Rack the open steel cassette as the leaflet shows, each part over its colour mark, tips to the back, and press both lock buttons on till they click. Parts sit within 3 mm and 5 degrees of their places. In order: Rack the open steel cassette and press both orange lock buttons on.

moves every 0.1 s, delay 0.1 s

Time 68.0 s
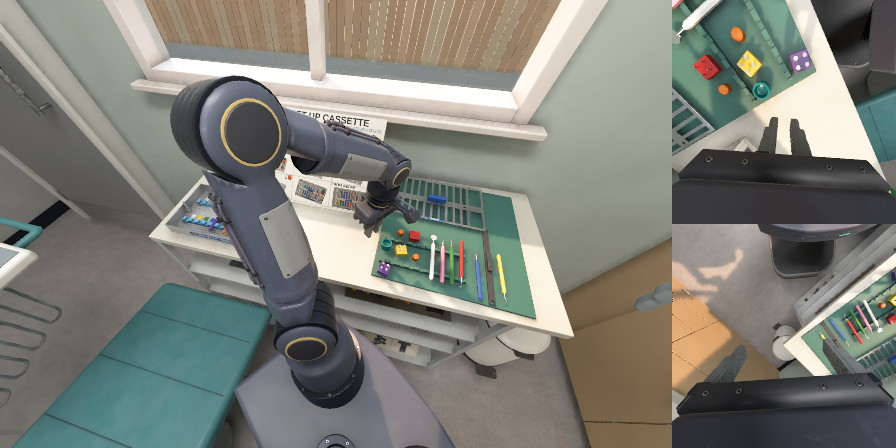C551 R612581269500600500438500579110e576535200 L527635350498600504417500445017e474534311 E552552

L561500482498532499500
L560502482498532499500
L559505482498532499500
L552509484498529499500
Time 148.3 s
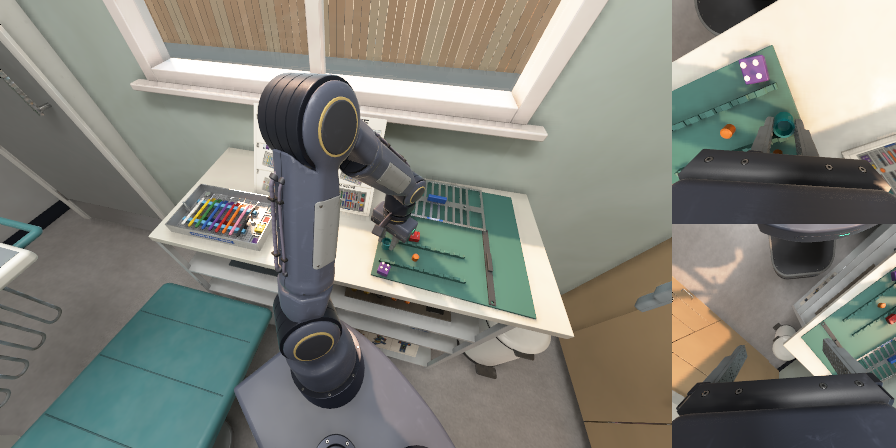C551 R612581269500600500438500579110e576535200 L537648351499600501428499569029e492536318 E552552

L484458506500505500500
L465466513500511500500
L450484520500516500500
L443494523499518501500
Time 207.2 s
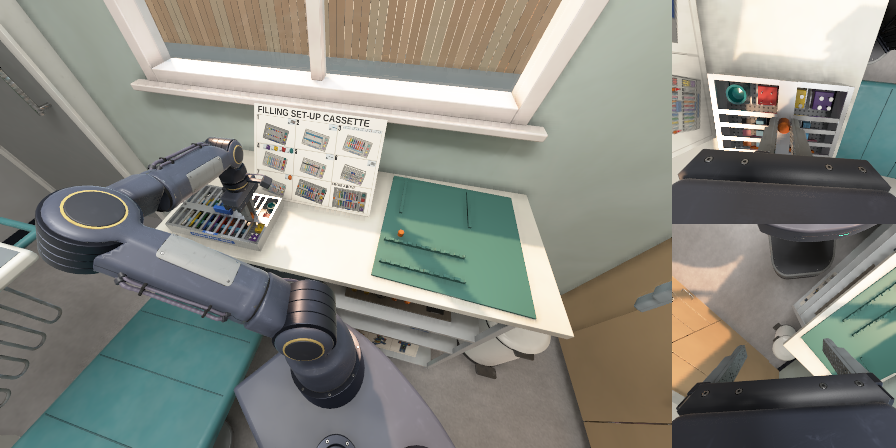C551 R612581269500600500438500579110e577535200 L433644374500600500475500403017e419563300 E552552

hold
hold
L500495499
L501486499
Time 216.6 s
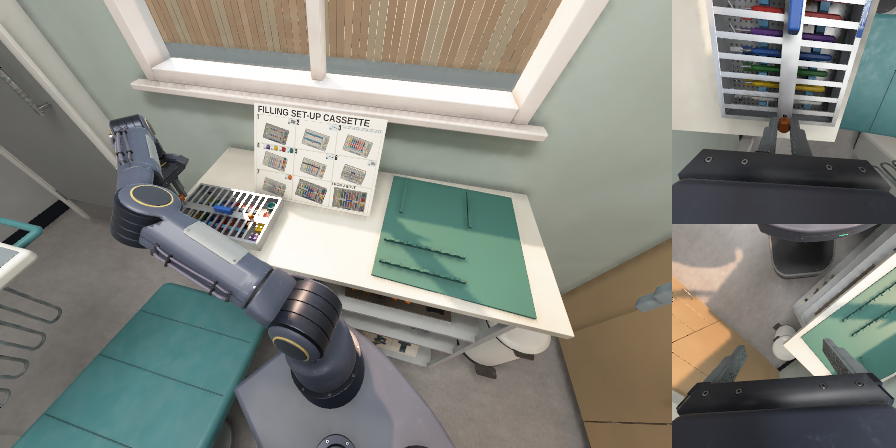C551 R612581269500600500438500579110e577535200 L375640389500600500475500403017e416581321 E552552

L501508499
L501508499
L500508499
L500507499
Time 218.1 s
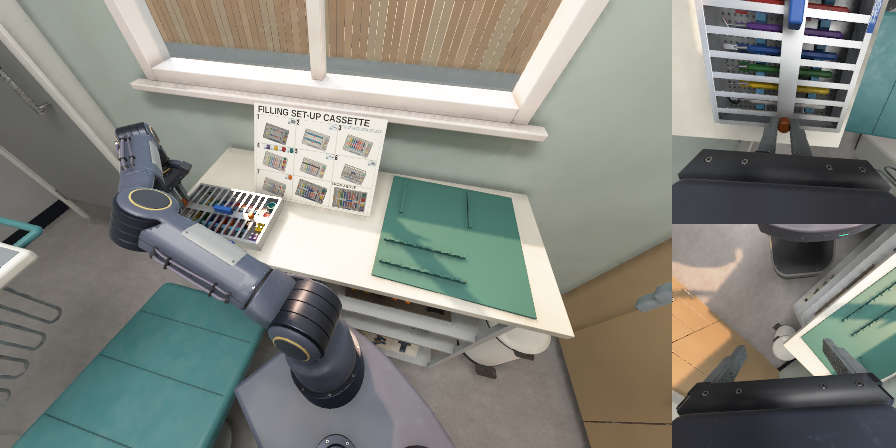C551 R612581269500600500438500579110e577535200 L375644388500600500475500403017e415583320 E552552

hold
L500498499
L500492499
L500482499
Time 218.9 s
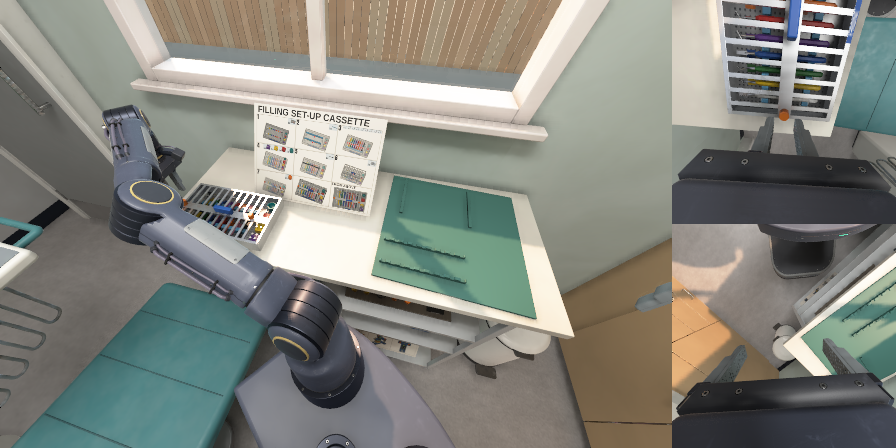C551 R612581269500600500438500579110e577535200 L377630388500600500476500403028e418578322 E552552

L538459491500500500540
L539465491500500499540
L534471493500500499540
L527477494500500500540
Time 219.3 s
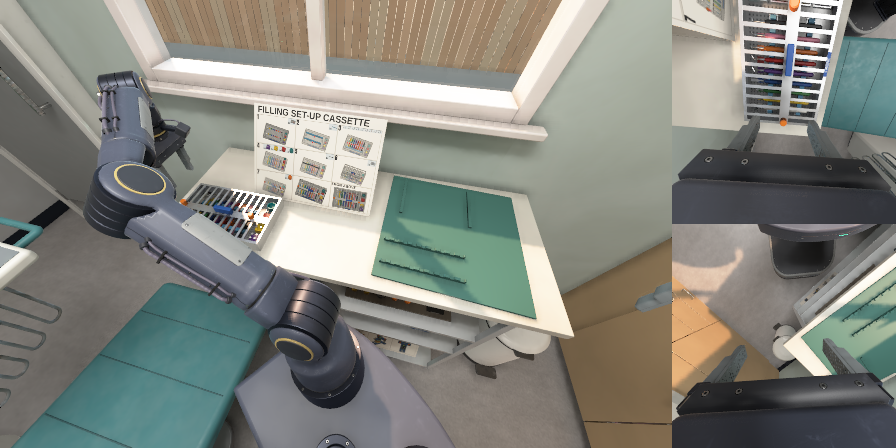C551 R612581269500600500438500579110e577535200 L391613385500600501475500403068e424564314 E552552

L519485495500500499534
L511491497
L505496498
L502498499500500500500
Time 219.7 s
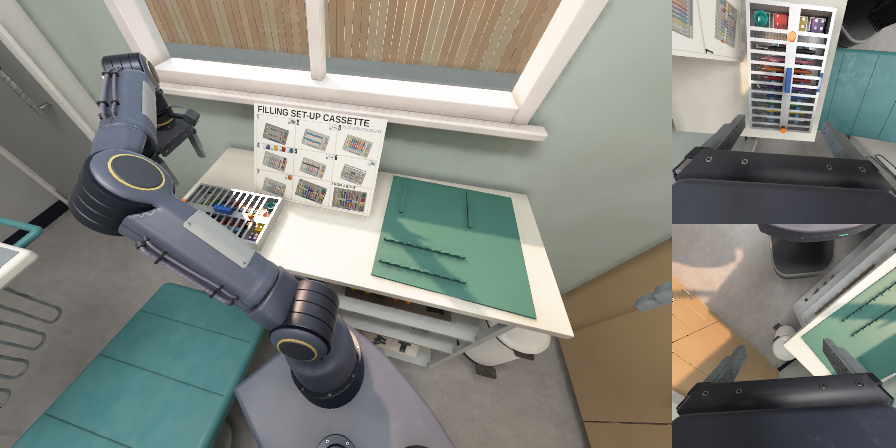C551 R612581269500600500438500579110e577535200 L400606384500600501475501403110e428557311 E552552

hold
L500499499
hold
hold
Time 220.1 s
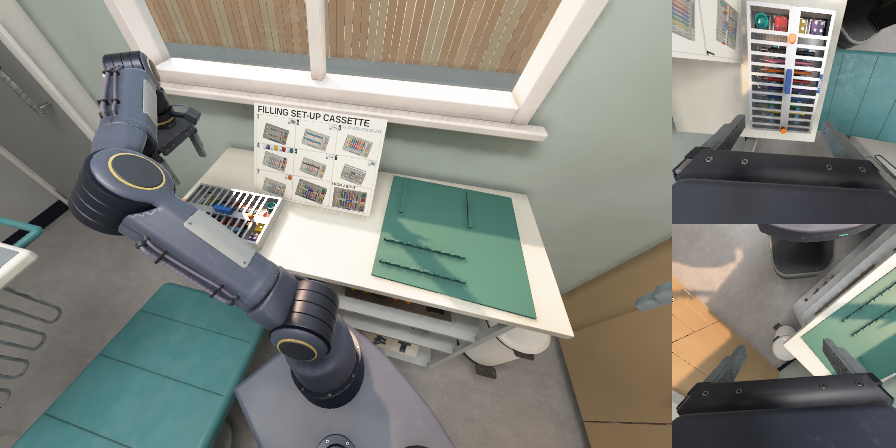C551 R612581269500600500438500579110e577535200 L400605384500600500475500403110e428557311 E552552

hold
hold
hold
hold
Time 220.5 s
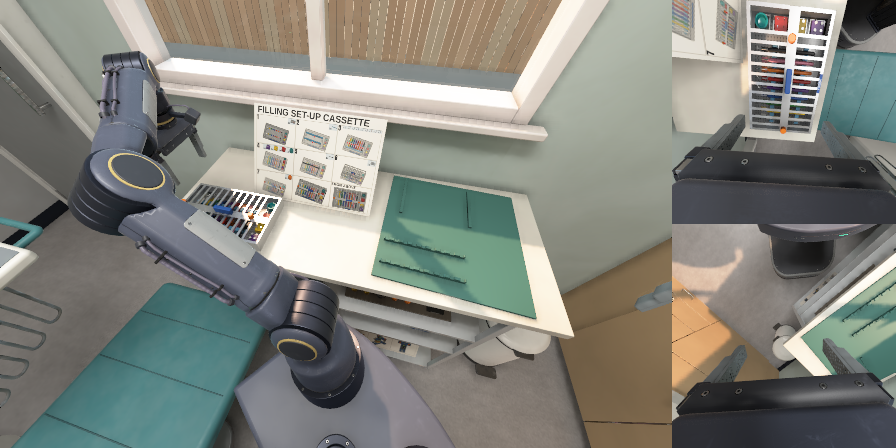C551 R612581269500600500438500579110e577535200 L400605384500600500475500403110e428557311 E552552

hold
hold
hold
hold
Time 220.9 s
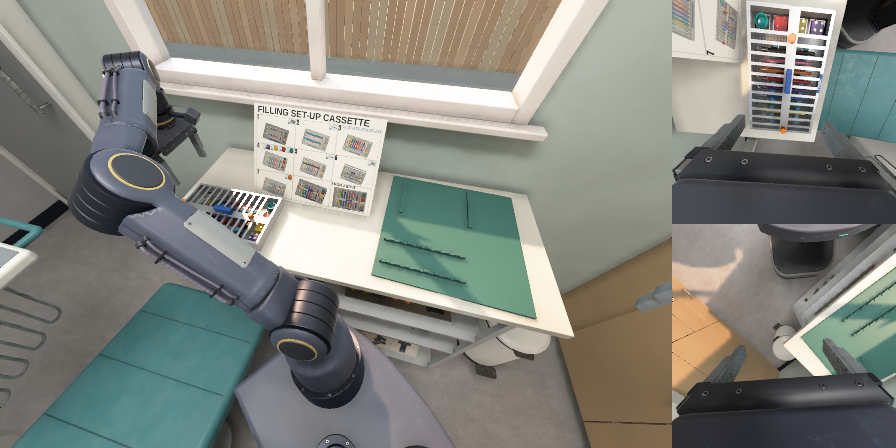C551 R612581269500600500438500579110e577535200 L400605384500600500475500403110e428557311 E552552

done
